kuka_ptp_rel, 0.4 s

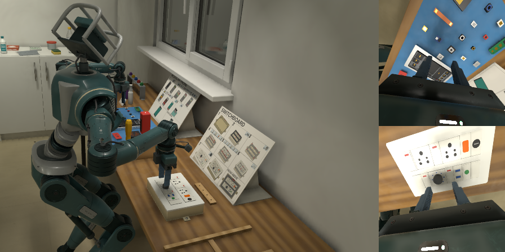R joints 110 106 -111 137 -95 92 32, 255 -390 100, 0 0 -100, -1 -100 0, 50. L joints 114 102 -111 120 -93 95 -47, 299 457 118, 0 0 -100, 91 41 0, 48. Torso joints 272. Base. Camera -203 -1465 814, 42 82 -38, 90 -42 9

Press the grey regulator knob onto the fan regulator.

R: PTP_REL {A1 -3.87, A2 12.65, A3 15.36, A4 3.35, A5 6.51, A6 8.73, A7 -9.71}
R: GRIP(81.1)
L: PTP_REL {A1 0.09, A2 -0.01, A3 0.15, A4 0.00, A5 0.11, A6 0.21, A7 0.00}
SET_torso({t1 -1.2})
